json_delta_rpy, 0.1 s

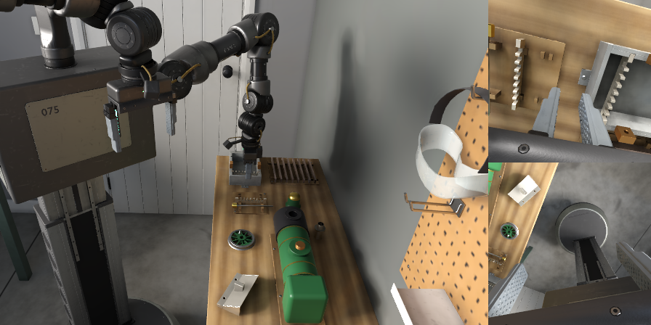R 311 58 494, 0 0 -100, 0 -100 0, 110. L 84 572 74, 1 0 -100, -77 64 0, 25. Base. Camera 944 -251 875, -62 57 -53, 65 76 6

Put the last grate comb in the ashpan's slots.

{"left": {"position": {"x": 18.1, "y": -11.7, "z": -2.9}}}
